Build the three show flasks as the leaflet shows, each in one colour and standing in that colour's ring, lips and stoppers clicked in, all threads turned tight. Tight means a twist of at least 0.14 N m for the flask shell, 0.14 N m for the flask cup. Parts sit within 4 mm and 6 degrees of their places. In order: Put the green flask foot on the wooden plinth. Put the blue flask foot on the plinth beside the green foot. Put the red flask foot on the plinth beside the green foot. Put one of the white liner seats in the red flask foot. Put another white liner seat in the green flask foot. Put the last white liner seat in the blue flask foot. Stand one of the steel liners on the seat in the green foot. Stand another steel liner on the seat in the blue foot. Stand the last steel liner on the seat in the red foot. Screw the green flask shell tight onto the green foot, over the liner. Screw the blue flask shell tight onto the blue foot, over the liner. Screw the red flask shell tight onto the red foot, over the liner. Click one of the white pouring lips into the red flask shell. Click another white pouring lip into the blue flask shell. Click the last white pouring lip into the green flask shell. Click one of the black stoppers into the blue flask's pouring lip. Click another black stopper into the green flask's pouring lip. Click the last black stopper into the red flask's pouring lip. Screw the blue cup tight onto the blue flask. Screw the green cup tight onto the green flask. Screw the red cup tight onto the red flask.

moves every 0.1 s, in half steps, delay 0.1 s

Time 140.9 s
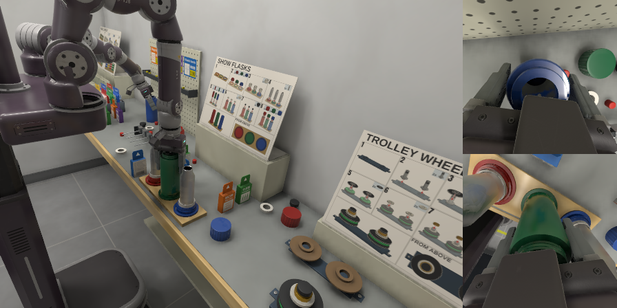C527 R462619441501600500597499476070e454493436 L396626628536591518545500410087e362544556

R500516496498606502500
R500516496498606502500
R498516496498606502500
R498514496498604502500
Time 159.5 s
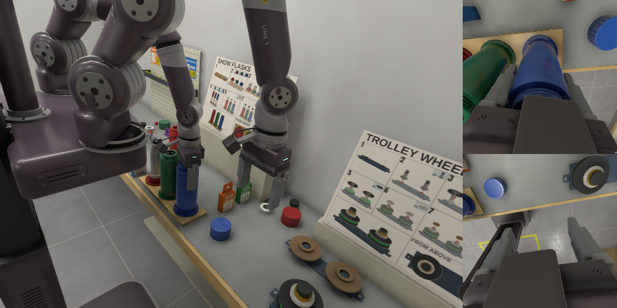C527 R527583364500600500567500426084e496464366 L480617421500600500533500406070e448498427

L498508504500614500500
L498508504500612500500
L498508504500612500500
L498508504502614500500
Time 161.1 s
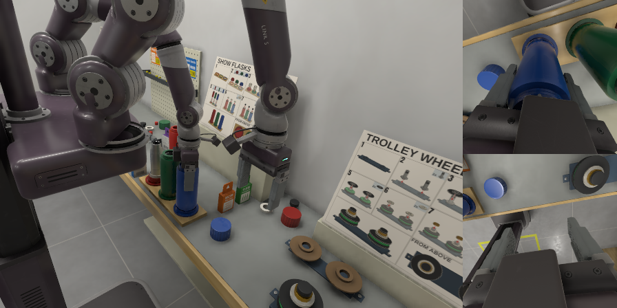C527 R526583364500600500567500426084e495464366 L480618421500600499483501599070e449499427

hold
hold
L500500504502500500514
L500498504502492500500
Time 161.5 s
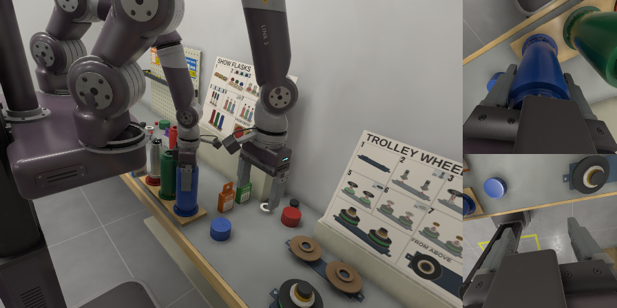C527 R526583364500600500567500426084e495464366 L480618421500600499495501600070e449499427

L500500504502452498500
L498498502502410498500
L496498500502388500500
L496498500502386500500
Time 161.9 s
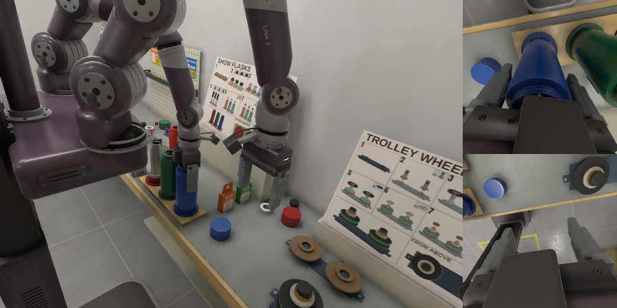C527 R527583365500600500567501426084e495464366 L480618422500600500453500588084e449499427

L498500500502386500500
L498498500502386500500
L498498500500386500500
L498498500500386500500
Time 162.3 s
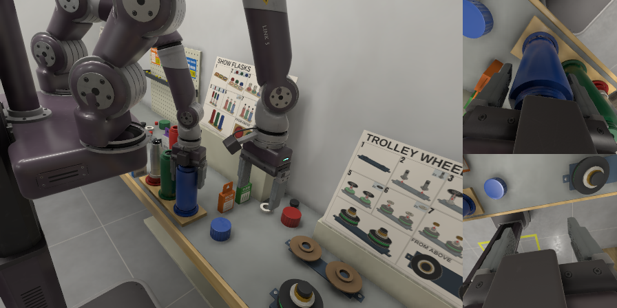C527 R527583365500600500567501426084e495464366 L480618422499600501403499525084e449499427

L498500500500386500500
L498500500502386500500
L496498500502386500500
L496498500500386500500
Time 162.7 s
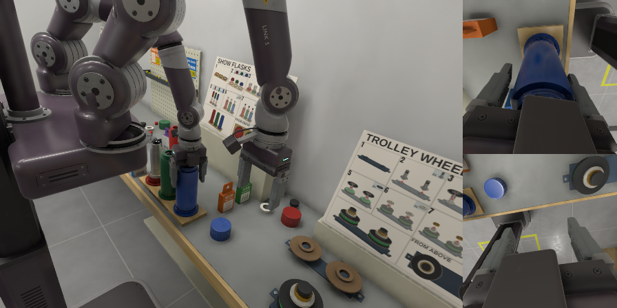C527 R527583365500600500567500426084e495464366 L480618422499600500417500445084e449499427

L498498500500386500500
L498498500500386500500
L498498500500388500500
L498500500502386500500
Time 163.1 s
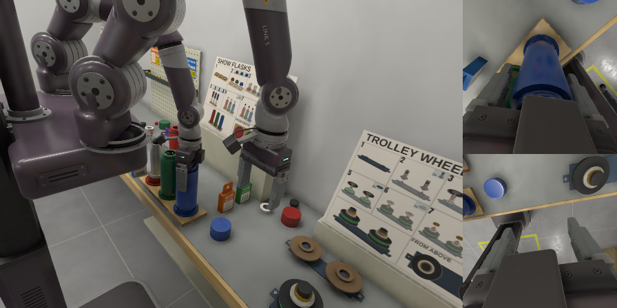C527 R527583365500600500567500426084e495464366 L480618422499600499484499401084e449499427

L498500500502386500500
L498498500500386500500
L496498500500386498500
L496498500500386500500
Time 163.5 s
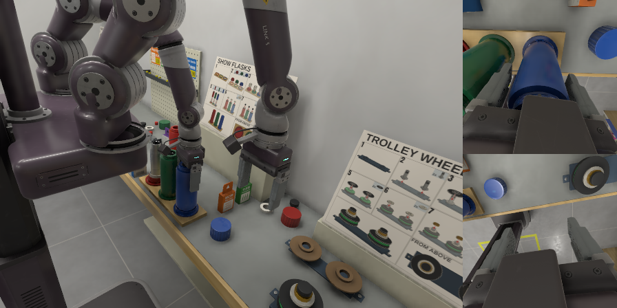C527 R527584365500600500567501426084e495464366 L480618422500600499563500422084e449499427

L496500500500386500500
L498500500502386500500
L498498500502386500500
L498498500500386500500
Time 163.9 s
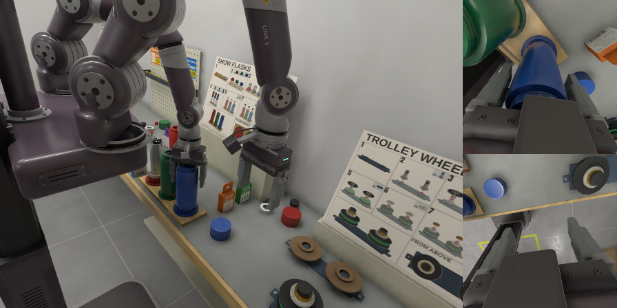C527 R527584365500600500567500426084e495464366 L480618422500600500600500494084e449498427

L496498500500386498500
L496498500502386500500
L498498500502388500500
L498500500502394500500
